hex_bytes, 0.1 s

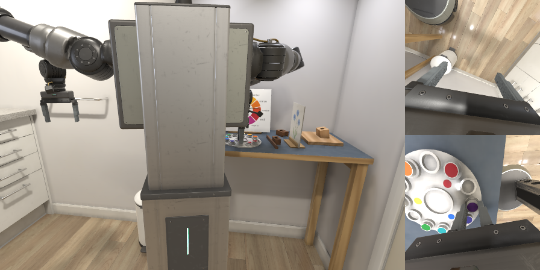R 189 314 980, 0 100 0, 2 0 -100, 25. L -612 196 895, 0 100 0, -100 0 -9, 110. Base. Camera 1170, 0 28 96, 100 0 0

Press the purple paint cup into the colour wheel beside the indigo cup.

7FF800834800800800DFA800800800800800800000800800800
